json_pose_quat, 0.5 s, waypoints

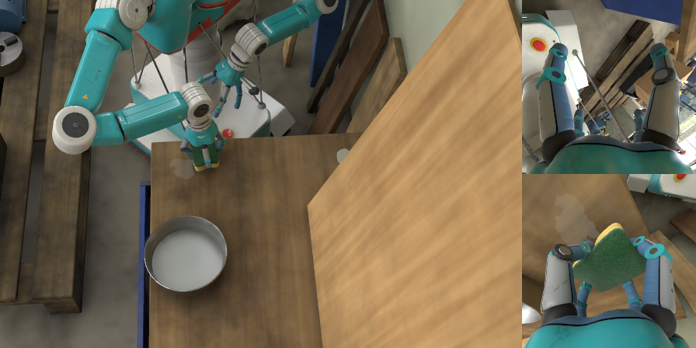R 336 -297 605, 8 1 -100, 59 80 6, 49, tips 0 -35 124, 39 0 124, 0 27 124, -40 0 124. L 209 -128 556, -19 -53 -83, 72 -65 25, 126, tips 0 73 123, 73 0 123, 0 -73 123, -73 0 123. Camera 1105 -982 2245, -32 38 -86, 75 66 1
{"right": {"position": [0.336, -0.297, 0.605], "rotation": [0.033, 0.313, 0.949, 0.019], "gripper": 0.049, "thumb": [0.000, -0.035, 0.124], "index": [0.039, 0.000, 0.124], "middle": [0.000, 0.027, 0.124], "ring": [-0.040, 0.000, 0.124]}, "left": {"position": [0.209, -0.128, 0.556], "rotation": [0.220, 0.887, 0.356, -0.196], "gripper": 0.126, "thumb": [0.000, 0.073, 0.123], "index": [0.073, 0.000, 0.123], "middle": [0.000, -0.073, 0.123], "ring": [-0.073, 0.000, 0.123]}}

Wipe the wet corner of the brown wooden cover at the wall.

{"right": {"position": [0.420, -0.220, 0.607], "rotation": [0.036, 0.313, 0.949, 0.017], "gripper": 0.033, "thumb": [0.000, -0.030, 0.123], "index": [0.030, 0.000, 0.123], "middle": [0.000, 0.021, 0.123], "ring": [-0.031, 0.000, 0.123]}}
